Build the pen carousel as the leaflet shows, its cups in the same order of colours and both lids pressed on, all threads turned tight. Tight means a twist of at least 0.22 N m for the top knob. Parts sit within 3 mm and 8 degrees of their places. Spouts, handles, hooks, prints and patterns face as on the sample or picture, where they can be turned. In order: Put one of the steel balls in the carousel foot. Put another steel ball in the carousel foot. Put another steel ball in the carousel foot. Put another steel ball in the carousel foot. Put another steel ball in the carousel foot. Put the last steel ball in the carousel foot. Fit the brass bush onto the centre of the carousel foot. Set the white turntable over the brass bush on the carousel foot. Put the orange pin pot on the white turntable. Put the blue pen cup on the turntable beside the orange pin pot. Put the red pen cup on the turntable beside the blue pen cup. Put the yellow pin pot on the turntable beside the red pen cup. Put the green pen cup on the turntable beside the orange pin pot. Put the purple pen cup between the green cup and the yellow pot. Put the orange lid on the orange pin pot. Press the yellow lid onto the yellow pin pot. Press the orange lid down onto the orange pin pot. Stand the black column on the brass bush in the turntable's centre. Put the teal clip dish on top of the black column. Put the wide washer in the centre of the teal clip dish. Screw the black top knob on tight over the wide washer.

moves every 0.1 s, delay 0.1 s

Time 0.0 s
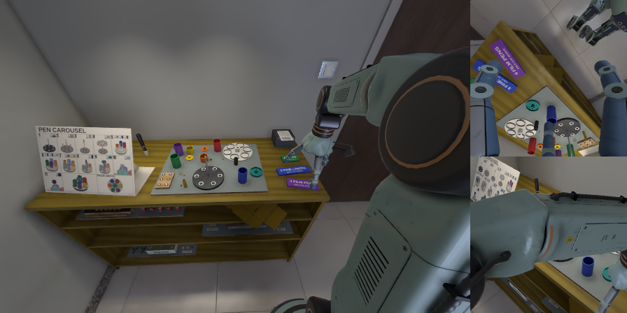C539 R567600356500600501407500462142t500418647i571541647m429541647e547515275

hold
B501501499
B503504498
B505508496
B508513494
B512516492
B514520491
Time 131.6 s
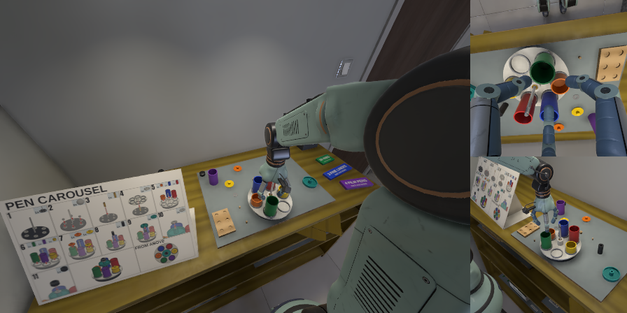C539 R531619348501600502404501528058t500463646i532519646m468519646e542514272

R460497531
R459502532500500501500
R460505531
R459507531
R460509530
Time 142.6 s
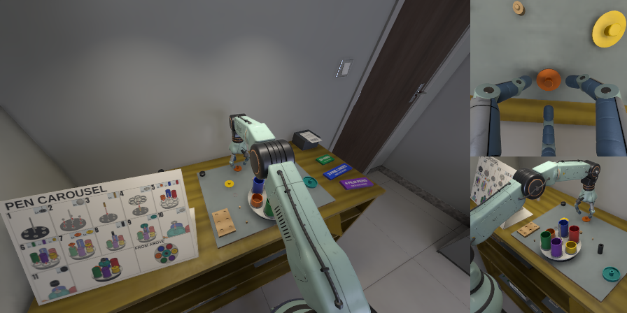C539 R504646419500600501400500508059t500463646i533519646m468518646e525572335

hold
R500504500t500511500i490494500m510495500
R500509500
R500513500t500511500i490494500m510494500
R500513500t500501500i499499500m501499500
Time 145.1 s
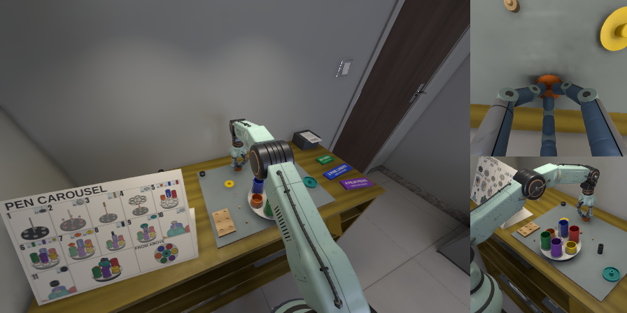C539 R504650417500600501400500508010t500487646i511507646m489506646e525570334

R505473467
R504473458
R502477456
R501480455
R501483454
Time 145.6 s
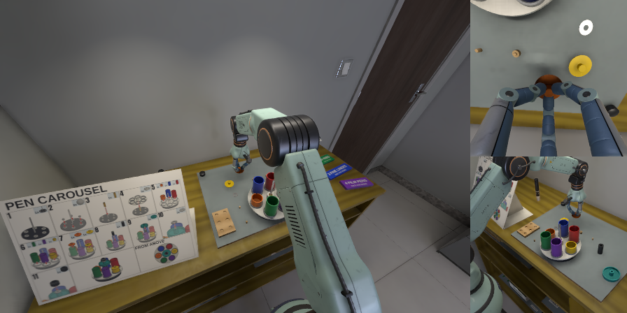C539 R506638398500600502400500508010t500487646i511507646m489506646e527548321

R501484454
R503485454
R507487454
R512488455500500500500
R519490457
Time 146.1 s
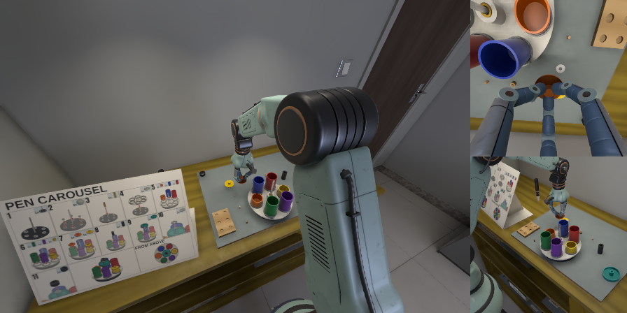C539 R509630371500600502400500508009t500487646i511507646m489506646e532526297

R525494460
R530500467
R530504475499500500500
R522508485i477485482m524487483
R512509493
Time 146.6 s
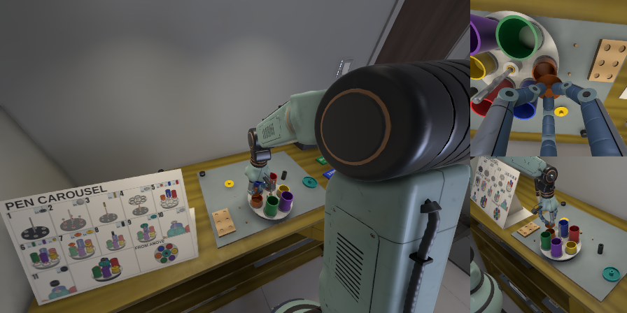C539 R522630355499600502400499508009t500487646i511507646m489506646e537519285

R505506498
R501502500
hold
hold
R500503500
R500507500499500499500
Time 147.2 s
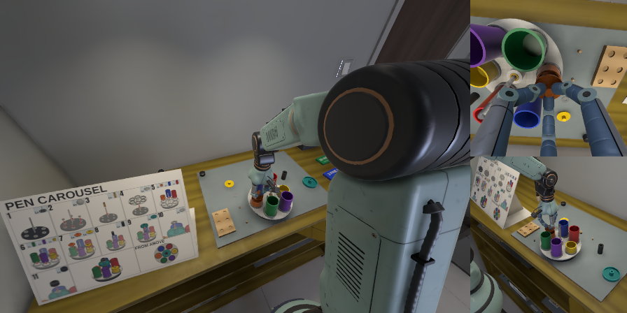C539 R524632354500600502400500508009t500487646i511507645m489506646e538519285

R500509500
R500508500
R500507500
R500506500
R500507500
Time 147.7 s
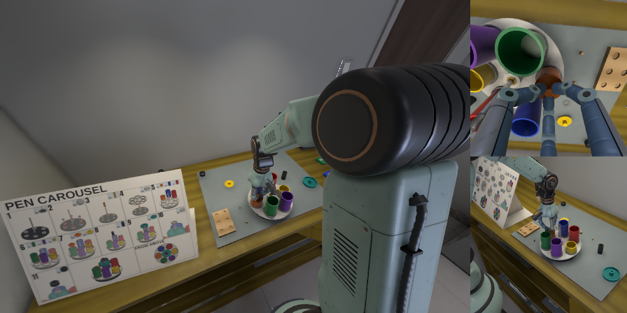C539 R524636354501600501400500508009t500487646i511507645m489506646e537520287

R500507500
R500508500
R500510500
R500511500i477486484m523486483
hold
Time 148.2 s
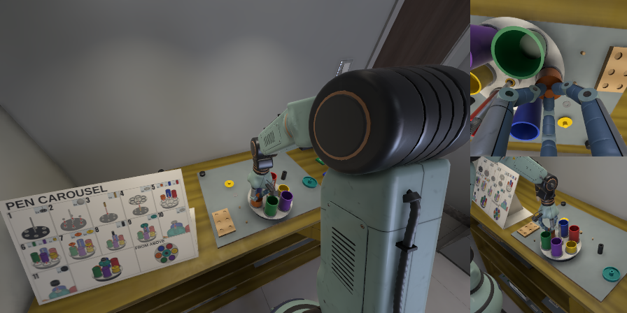C539 R524637355500600501400500508009t500488645i512507645m490506645e537520289

R500508499
R500504499
R500501500
R500499500
R500497500
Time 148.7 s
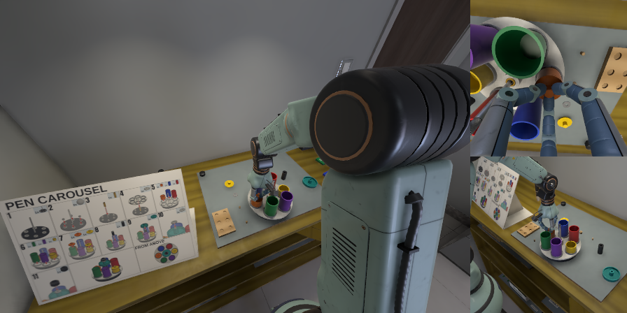C539 R524637354501600501400500508009t500488645i512507645m490506645e537520288

R500496500
hold
hold
hold
R500502500
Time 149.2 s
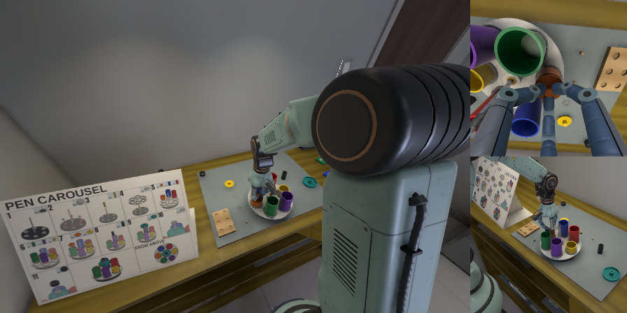C539 R524636354501600501400500508009t500488645i512507645m490506645e537520287

R500504501
hold
R500501500
hold
hold
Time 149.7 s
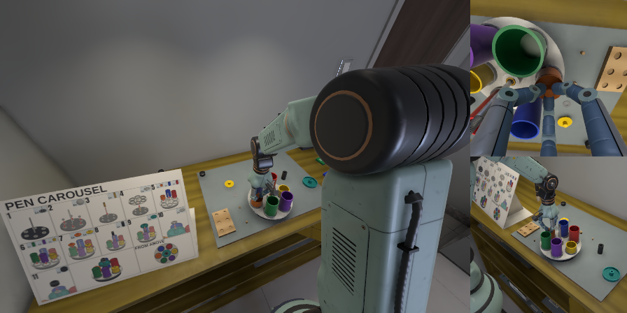C539 R524637354501600501400500508009t500488645i512507645m490506645e537520288

Rt500518490i477487484m522487484
Rt500509496i488493494m511493494
Rt500499500i500500501m500500501
Rt500498500i502501500m498501500
Rt500496499i503502499m497502499
